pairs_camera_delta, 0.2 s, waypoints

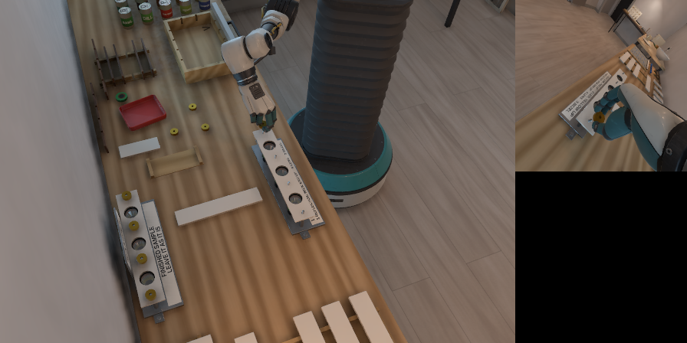R 19 -143 1403, 2 63 78, 57 63 -52, 17, tips 14 29 124, 24 59 125, 6 62 125, -10 43 56, -22 42 51. Base. Camera 1158, 0 -60 -80

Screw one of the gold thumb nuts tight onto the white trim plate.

position x=+2 y=+2 z=+7 grip=-15 thumb thumb_x=+1 thumb_y=+21 thumb_z=-7 index index_x=-2 index_y=-8 index_z=-3 middle middle_x=+0 middle_y=-12 middle_z=-6 ring ring_x=+0 ring_y=+0 ring_z=+0 little little_x=+0 little_y=+0 little_z=+0 | base forward=+0 left=+0 turn_left=+0.0
